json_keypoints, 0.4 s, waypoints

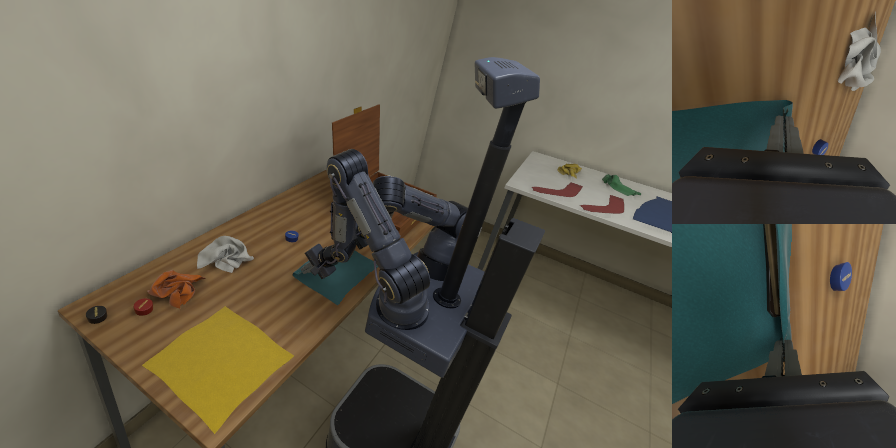R 452 -131 38, 65 0 -76, 76 -1 65, 2. L 457 114 43, 65 0 -76, 76 0 65, 2. Base. Camera -204 1045 1006, 43 -72 -55, -82 -57 11
{"right": {"points": [374.6, -130.7, 129.5, 443.6, -131.0, 30.8, 460.5, -131.3, 45.0]}, "left": {"points": [379.4, 113.7, 134.8, 465.4, 113.6, 50.4, 448.5, 113.7, 36.1]}, "base": [0.0, 0.0, 0.000]}

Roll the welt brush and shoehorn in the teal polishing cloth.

{"right": {"points": [374.6, -131.0, 129.3, 434.4, -131.2, 22.8, 469.7, -131.7, 52.5]}, "left": {"points": [379.4, 113.7, 134.7, 474.6, 113.6, 58.1, 439.5, 113.8, 28.3]}, "base": [-0.1, -0.1, 0.000]}
